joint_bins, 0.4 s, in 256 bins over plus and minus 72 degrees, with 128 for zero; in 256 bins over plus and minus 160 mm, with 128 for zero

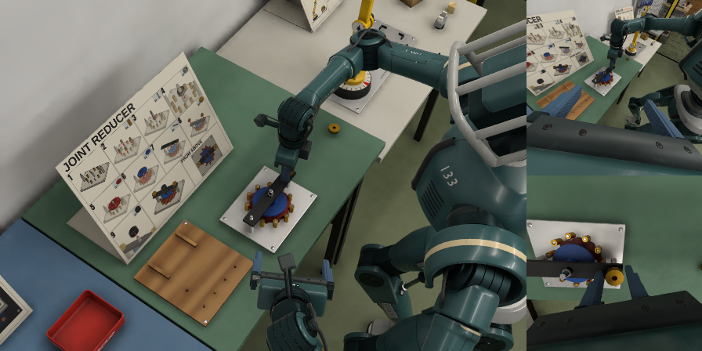R joints 69 32 -76 103 -107 97 73, 435 -109 81, 0 -1 -100, -9 -100 1, 38. L joints 23 61 12 114 -57 93 -42, 368 266 321, 13 -85 -51, -99 -13 -3, 110. Torso joints 380. Base. Camera 340 815 1363, 10 -57 -82, -97 -23 4

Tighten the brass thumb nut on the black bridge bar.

133 129 122 128 132 123 39 88 128 128 128 128 128 128 128 255 128 128 128 128
